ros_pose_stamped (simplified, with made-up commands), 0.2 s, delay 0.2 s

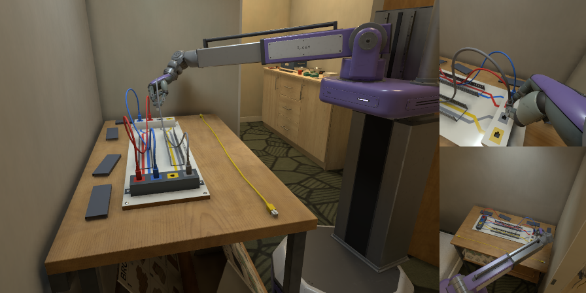R 683 -437 96, 11 52 -85, 99 -17 2, 0, tips 15 42 121, 15 64 122, 7 33 71, -8 29 64, -17 31 56. Base. Camera 947 765 349, -38 -86 -35, -91 41 0
pose: {position: {x: 0.6832, y: -0.4370, z: 0.0959}, orientation: {x: -0.732, y: -0.623, z: -0.216, w: 0.169}}
gripper: {position: 0.0000}
thumb: {thumb_x: 0.0154, thumb_y: 0.0417, thumb_z: 0.1215}
index: {index_x: 0.0154, index_y: 0.0642, index_z: 0.1225}
middle: {middle_x: 0.0066, middle_y: 0.0329, middle_z: 0.0707}
ring: {ring_x: -0.0078, ring_y: 0.0291, ring_z: 0.0637}
little: {little_x: -0.0172, little_y: 0.0314, little_z: 0.0560}
base: {forward: 0.0000, left: 0.0000, turn_left: 0.000}

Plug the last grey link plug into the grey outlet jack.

pose: {position: {x: 0.6819, y: -0.4265, z: 0.0715}, orientation: {x: -0.716, y: -0.615, z: -0.261, w: 0.202}}
gripper: {position: 0.0004}
thumb: {thumb_x: 0.0173, thumb_y: 0.0584, thumb_z: 0.1139}
index: {index_x: 0.0182, index_y: 0.0462, index_z: 0.1177}
middle: {middle_x: 0.0066, middle_y: 0.0327, middle_z: 0.0703}
ring: {ring_x: -0.0080, ring_y: 0.0289, ring_z: 0.0630}
little: {little_x: -0.0167, little_y: 0.0315, little_z: 0.0567}
base: {forward: -0.0001, left: -0.0002, turn_left: 0.000}
